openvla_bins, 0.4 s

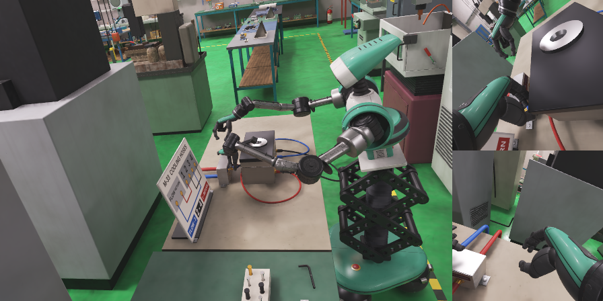R -24 -65 1779, -15 97 19, -97 -19 18, 26, tips 15 26 124, 24 67 125, 6 67 125, -10 40 66, -21 39 60. L 36 71 1597, 12 83 55, 23 51 -83, 10, tips 17 -29 124, 23 -55 126, 5 -52 125, -17 -141 100, -38 -123 85. Base. Camera 880, -14 -88 -45

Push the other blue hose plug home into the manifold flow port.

128 128 128 128 128 128 69 128 128 128 128 128 128 128 128 128 128 128 128 128 128 128 131 143 133 160 128 134 0 128 128 128 128 128 128 128 128 128 128 128 128 128 128 128 128 128 128
